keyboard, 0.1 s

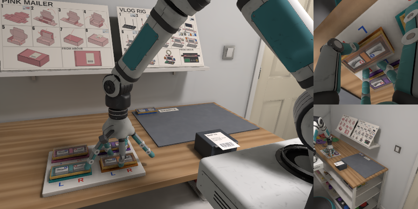R -111 411 602, -1 100 0, -36 0 93, 55, tips 0 -36 147, 103 -34 137, 20 29 146, -20 29 146, -107 -35 135. Base. Camera 453, 1 34 94, 100 -4 0

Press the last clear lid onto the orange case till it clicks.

> x15
